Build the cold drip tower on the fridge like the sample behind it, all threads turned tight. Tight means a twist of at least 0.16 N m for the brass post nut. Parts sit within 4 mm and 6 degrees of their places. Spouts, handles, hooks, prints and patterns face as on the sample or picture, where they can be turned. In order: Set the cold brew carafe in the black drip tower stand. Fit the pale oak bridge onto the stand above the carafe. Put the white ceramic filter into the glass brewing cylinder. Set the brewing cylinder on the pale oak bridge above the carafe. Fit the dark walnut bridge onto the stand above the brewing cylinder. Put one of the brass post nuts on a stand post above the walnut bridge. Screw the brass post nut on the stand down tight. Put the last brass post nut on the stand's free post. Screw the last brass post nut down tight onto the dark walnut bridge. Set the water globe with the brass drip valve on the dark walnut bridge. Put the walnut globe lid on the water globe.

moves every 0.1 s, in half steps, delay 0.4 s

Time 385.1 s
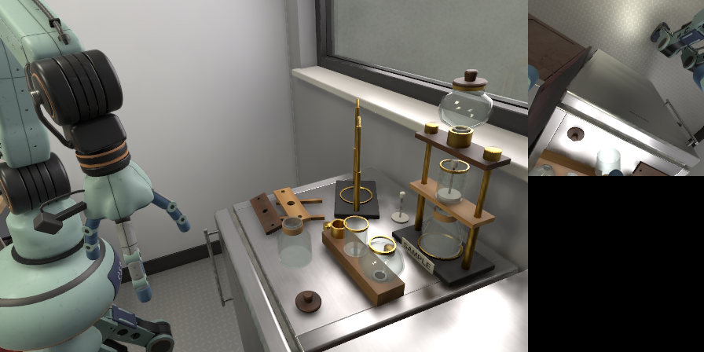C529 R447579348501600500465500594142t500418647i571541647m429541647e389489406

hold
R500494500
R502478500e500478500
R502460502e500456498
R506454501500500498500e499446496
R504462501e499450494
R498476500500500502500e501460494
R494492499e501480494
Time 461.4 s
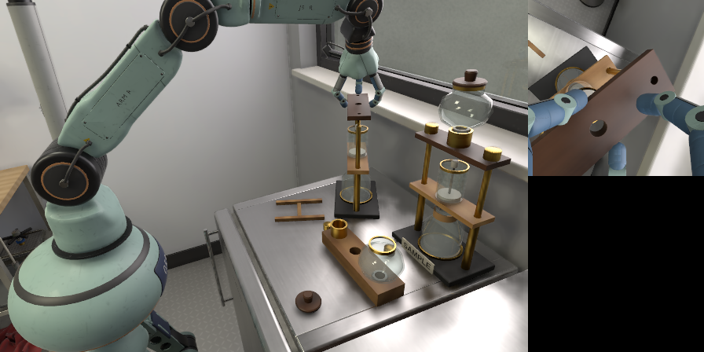C529 R557565469511591541596479520055t500462647i525515646m466521647e466506421

R500504500t500502500i502501500m502497499
R498512500
R498518500
R500518500t500502499
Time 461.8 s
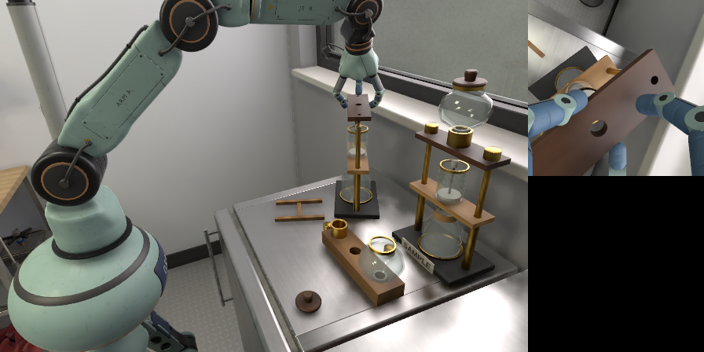C529 R557566469511591541596479520055t500463646i525515646m466521647e466506421

R500516500i499499500m503497499
R500512500500500502500t500504499i498498499m505496499
R500508500t500507499i495497499m508495499
Rt500509498i493496497m510493497
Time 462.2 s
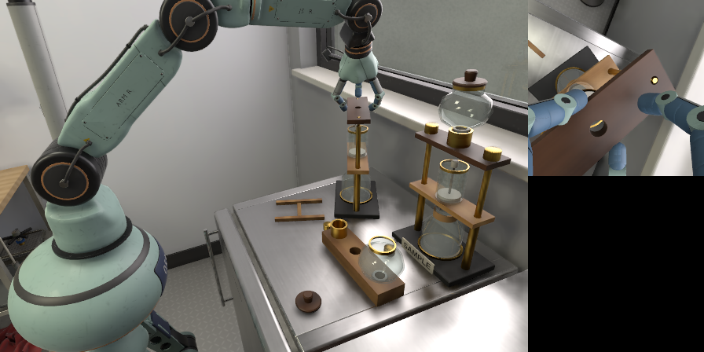C529 R557568469511591541596479520056t500462647i527516646m466521647e466506421

Rt500507498i495497498m508493498
Rt500505499i499499500m505493499
Rt500503499i502502501m503493499
Rt500502500i501501501m502497500
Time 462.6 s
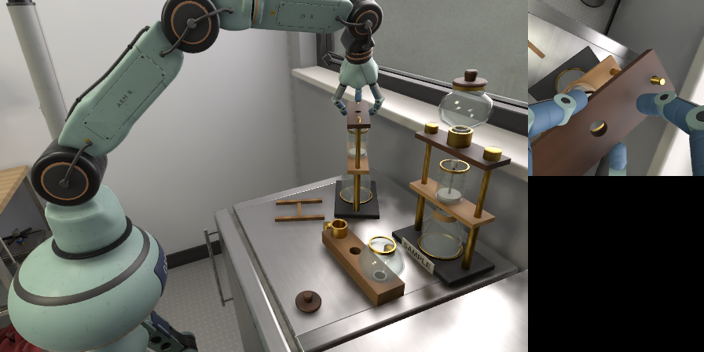C529 R557571469511591541596480520054t500463646i525514646m467521647e467507421

Rt500501500i499500499m501500500
Rt500498500i501500499m499501500
Rt500496500i503501500m497502500
Rt500489500i515508502m490504500
Ri516509502m489503500
Rt500494500i514509502m494500500
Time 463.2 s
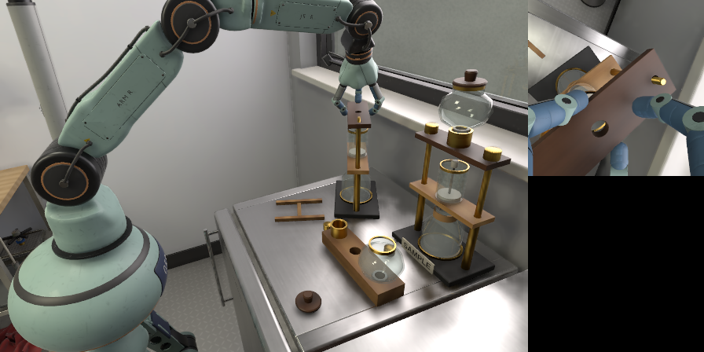C529 R557571469511591541596480520052t500463647i521513644m468523647e467507421

Ri509505501m499498500
hold
hold
Ri501501500
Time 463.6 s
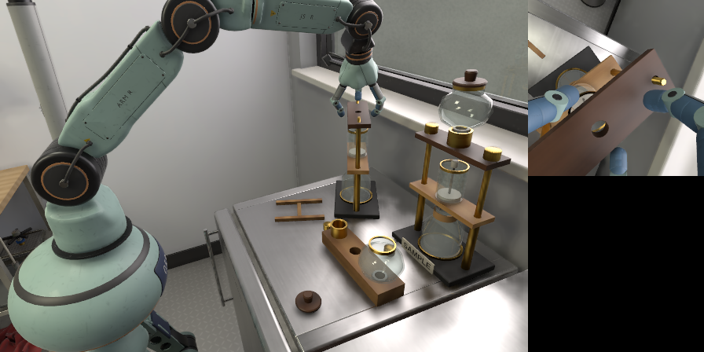C529 R557571469510591541596480520074t500453647i534519646m459526647e467507421

hold
R500498500
hold
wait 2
R500488500
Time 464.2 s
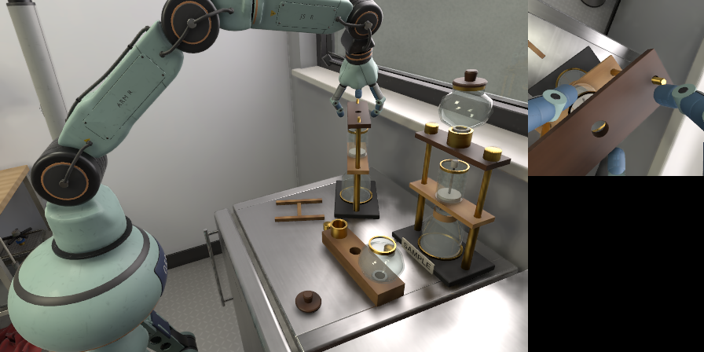C529 R557571469510591541596480520078t500453647i540523647m459524647e467507421

R500474500
R499458496498500500500
R502448488496500501500t500506500i495497500m505497500
R504458459490500499500t500512500i490494500m510494500
R506480428486500502500t500512500i490494500m510494500
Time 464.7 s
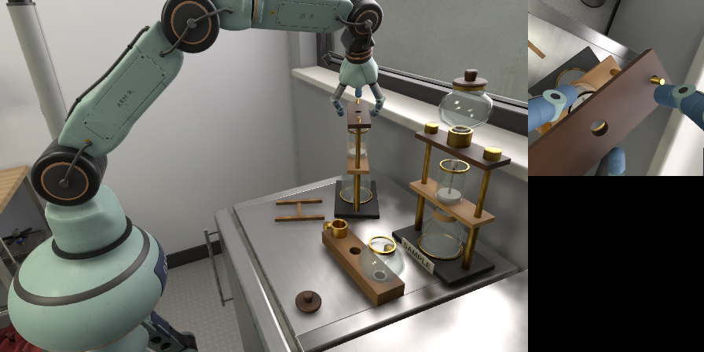C529 R557570469510591541596480520078t500453647i540523647m459524647e467507421

R509502410486498502500t500512500i489494500m511493500
R511524404486498502500t500508500
R509536406486500502500t500504499i495497498m506496498
R507540408488500502500t500504500i496498500m505497500
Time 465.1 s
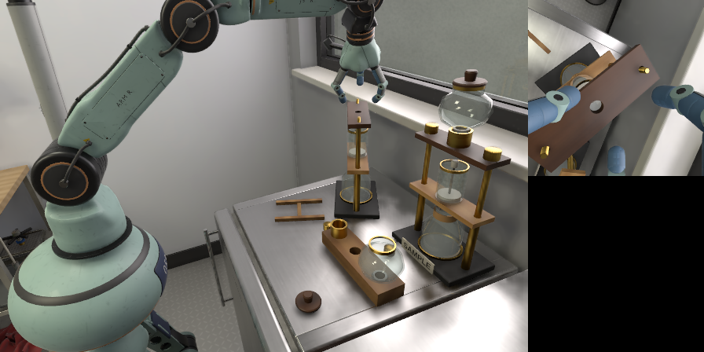C529 R557560465510592537596481521069t500458647i537521647m463522647e466506420

R507546410488500502500t500503499i497498499m504498498
R508554414488500502500t500506499i493496499m507496498
R507564422488500502500t500501500i499499500m501499500
R506572428486498502500t500503499i496498499m504498499
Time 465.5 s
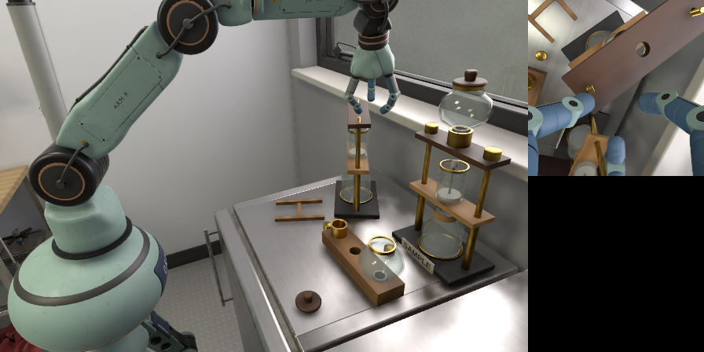C529 R559564444509596528596484523045t500470646i526515646m473515647e468507414

R505578439486498502500t500500501i500500501m500500501
R505584447486500500500t500504499i495497498m504498498
R504590455486500500500t500499501i502501501m498501501
R503592463488500502500
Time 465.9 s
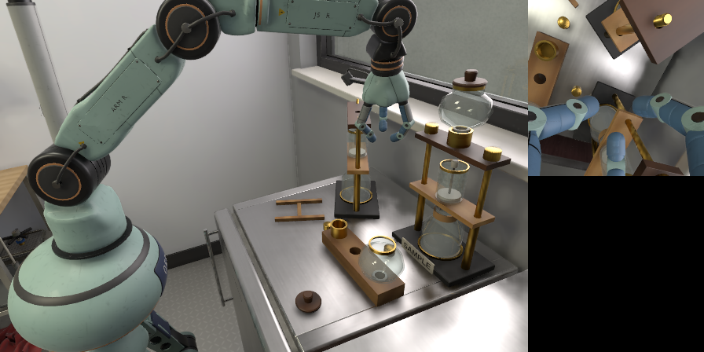C529 R561576425508598520596487525034t500474646i521513645m479512645e470508408

R502596471488500502500t500497501
R503600477488500502500m498501501
R502598486488498500500
R501596492488498500500
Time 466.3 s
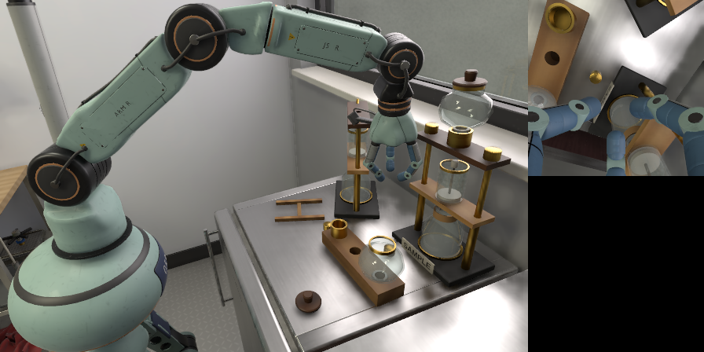C529 R562595413507599510596491527030t500476646i519511645m480511645e474513405

R499582496490500501500
R500566498492500501500
R500546498
R500530500498500498500
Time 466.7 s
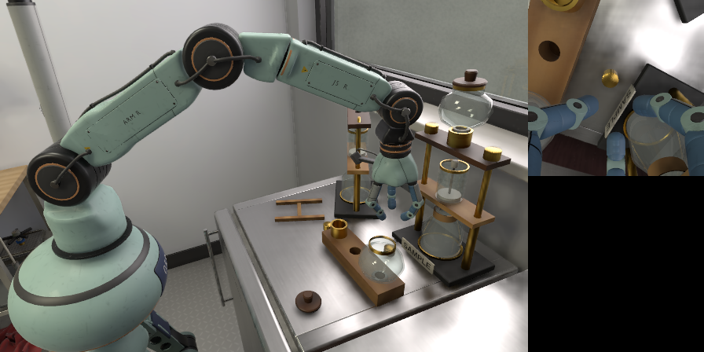C529 R563616407505600501596494528036t500473646i523513646m477513646e479522405

R500514500
hold
hold
hold
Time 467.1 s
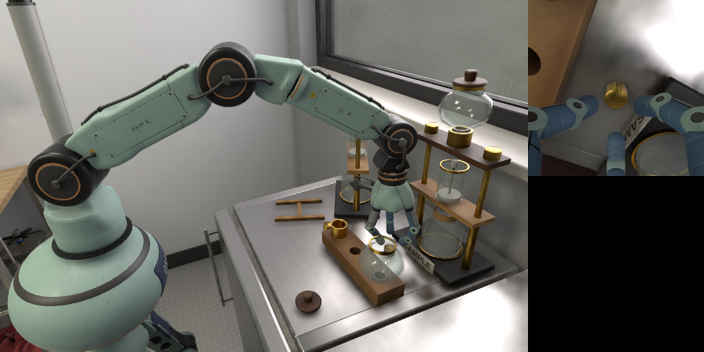C529 R563632406505600496596497528037t500473646i523513646m477513646e483530407

R498508500
R498516502
R498522502502500502500
R500524500t500505500i496498500m504498500
R500520500
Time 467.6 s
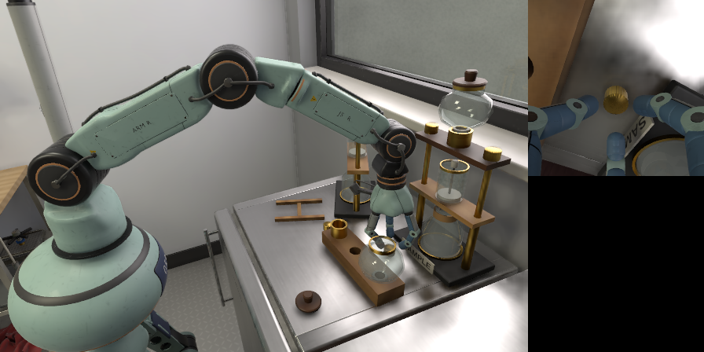C529 R563633406505600495596496528037t500473646i523513646m477513646e483530407

R500514500i496498500m504498500
Rt500505500i496498500m504497500
Rt500505500i496498500m504497500
Ri496497500m504497500
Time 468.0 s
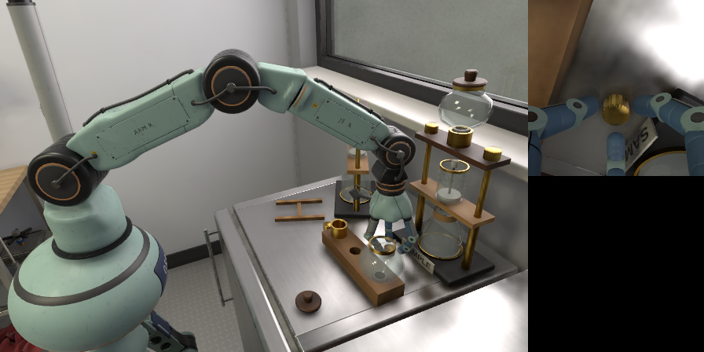C529 R563638406504600496596497528036t500474646i522513646m478513647e484533407

Rt500499500i496497500m501500500
Rt500503499i496497498m505498498
Rt500508496i492495495m509495495
hold
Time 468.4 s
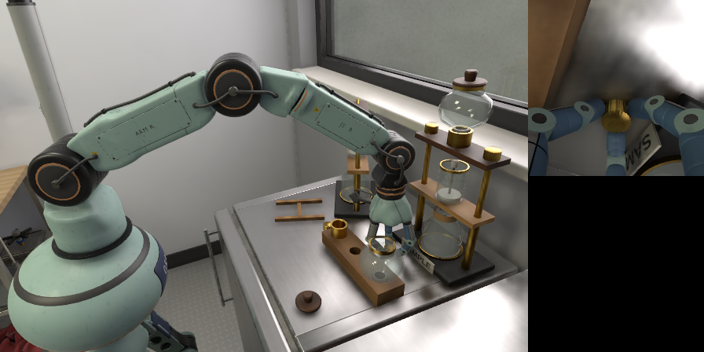C529 R562640406504600496596497528024t500480647i518511647m482510647e485534407

Ri493496496m508495496
R500498500
R500488500500498500500
R500472500500494500500
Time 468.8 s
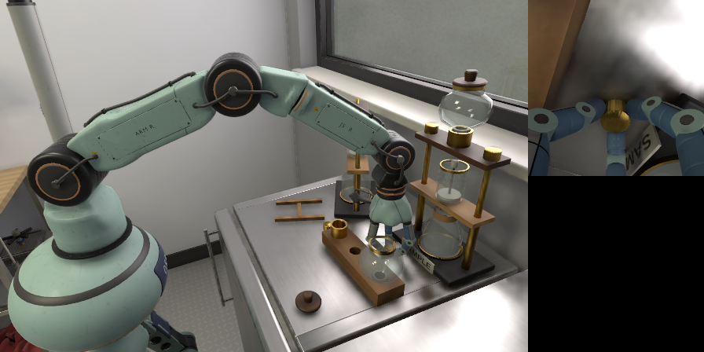C529 R562640406505600496596497528021t500481646i516509646m484509646e485534407

R500452500500486500500
R498434500500478502500
R498416502500472502500t500508497i491495496m509493496
R498406502500466502500i490494495m510492495
R499402504500464502500t500509496i489493494m511492494
